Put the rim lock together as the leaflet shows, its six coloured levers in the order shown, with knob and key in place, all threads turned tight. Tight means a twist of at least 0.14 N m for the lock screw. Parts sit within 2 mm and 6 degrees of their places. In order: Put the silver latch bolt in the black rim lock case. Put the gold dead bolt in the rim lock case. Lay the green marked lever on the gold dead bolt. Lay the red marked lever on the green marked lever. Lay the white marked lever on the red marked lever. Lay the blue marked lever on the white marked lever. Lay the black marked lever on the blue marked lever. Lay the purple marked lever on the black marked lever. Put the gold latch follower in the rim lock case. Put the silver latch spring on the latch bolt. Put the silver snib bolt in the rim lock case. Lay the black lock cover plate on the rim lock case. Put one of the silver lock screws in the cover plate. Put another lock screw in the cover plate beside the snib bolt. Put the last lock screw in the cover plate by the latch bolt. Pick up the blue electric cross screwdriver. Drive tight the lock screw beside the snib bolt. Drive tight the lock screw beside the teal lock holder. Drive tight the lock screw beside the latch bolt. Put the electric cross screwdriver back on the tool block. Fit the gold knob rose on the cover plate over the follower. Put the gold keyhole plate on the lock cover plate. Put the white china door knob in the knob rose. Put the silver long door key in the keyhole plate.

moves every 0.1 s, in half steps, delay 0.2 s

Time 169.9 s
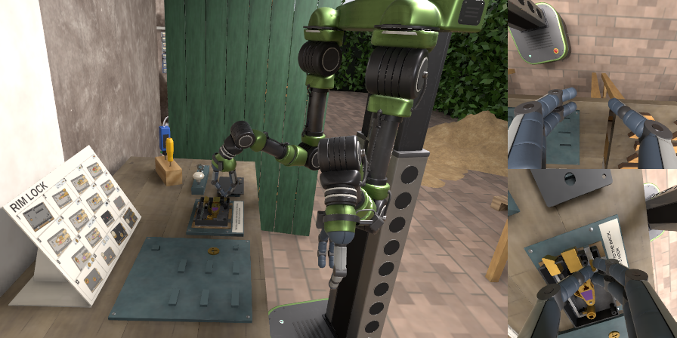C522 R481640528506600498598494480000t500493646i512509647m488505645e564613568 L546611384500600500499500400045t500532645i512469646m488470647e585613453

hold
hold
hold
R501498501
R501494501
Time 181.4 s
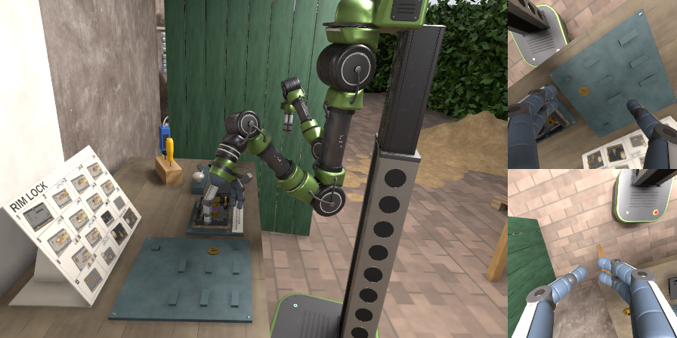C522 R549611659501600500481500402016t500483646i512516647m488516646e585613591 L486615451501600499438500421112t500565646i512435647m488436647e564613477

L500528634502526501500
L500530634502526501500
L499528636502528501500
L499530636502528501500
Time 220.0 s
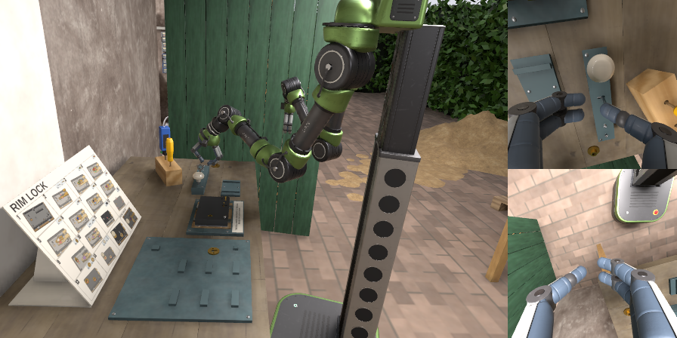C522 R549611659501600500481500402016t500483646i512516647m488516646e585613591 L455631581488599502404487526019t500519629i512483631m488483630e531600513

L472512596502526501500
L479528569501520503500
L487544542501514503500
L494556519
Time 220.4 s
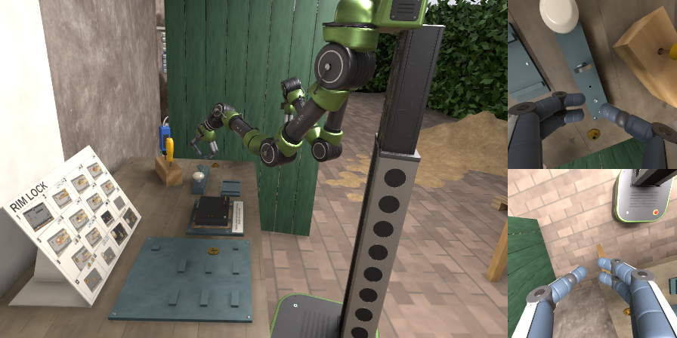C522 R549611659501600500481500402016t500483646i512516647m488516646e585613591 L449633600488599505410487542019t500519629i512483631m488483630e525592524

L498560506
L501552498
L501538496
L501520496
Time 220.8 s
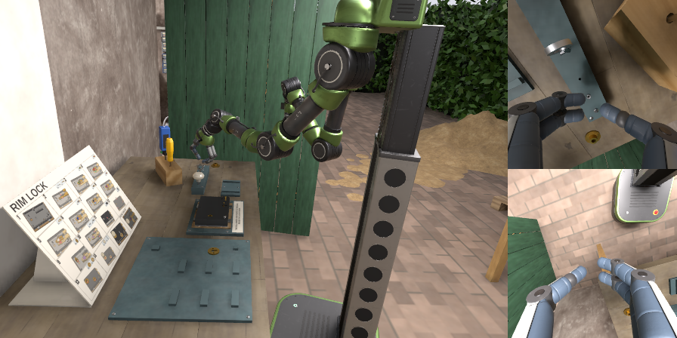C522 R549611659501600500481500402016t500483646i512516647m488516646e585613591 L448642605487599506412486546019t500519629i512483631m488483630e524590525

hold
hold
hold
hold
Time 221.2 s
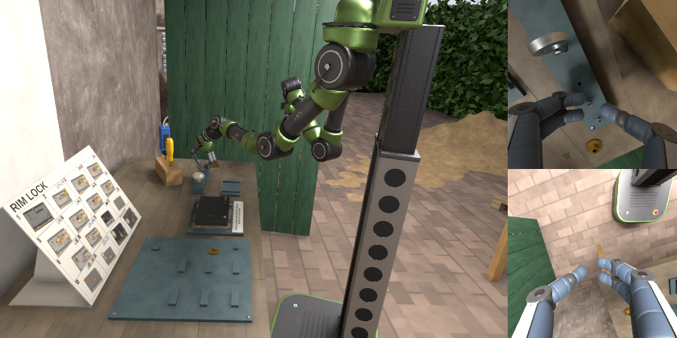C522 R549611659501600500481500402016t500483646i512516647m488516646e585613591 L448646604487599506412486546019t500519629i512483631m488483630e524591525

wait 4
L503498499t500495500i500505500m500505500
L500500500
L499502504t500495500i500505500m500505500
L498502506t500495500i500505500m500505500
L498504506t500495500i500505500m500505500
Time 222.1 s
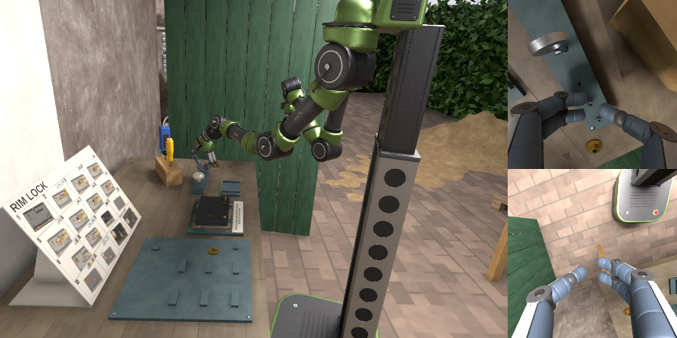C522 R549611659501600500481500402016t500483646i512516647m488516646e585613591 L448646605487599506412486546011t500515629i512486631m488487631e524590525

L498504508t500495500i500505500m500505500
L498504508t500495500i500505500m500505500
L498504506501500498500t500497500i500502500m500502500
L499504504t500499499i500501499
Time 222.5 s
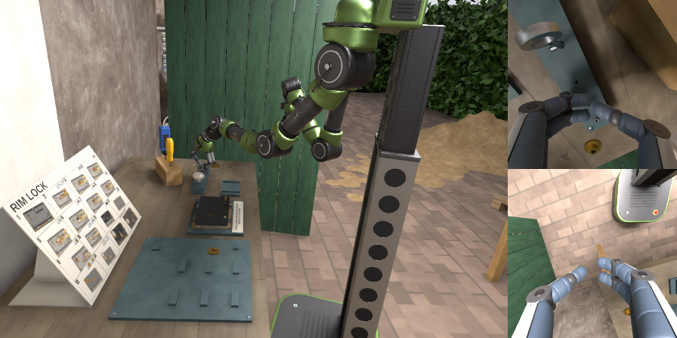C522 R549611659501600500481500402016t500483646i512516647m488516646e585613591 L447647606487599506412486546000t500509629i512492631m488492631e523589527

L499504502t500499499i500502499m500501499
L500504500
L501506498
L503508497m500501500
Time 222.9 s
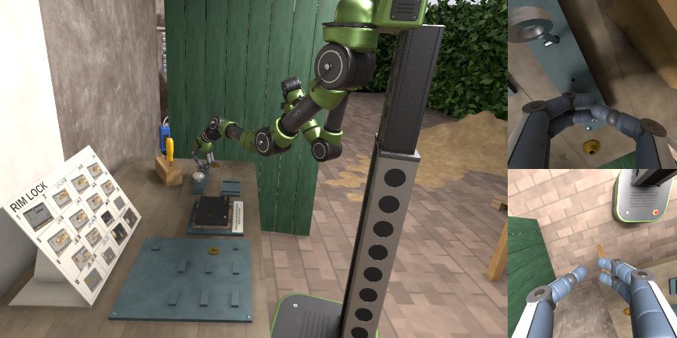C522 R549611659501600500481500402016t500483646i512516647m488516646e585613591 L447648607488599506412487546000t500507629i512494630m488494630e522587528

L503510497
L503510497
L501510496
L501506498
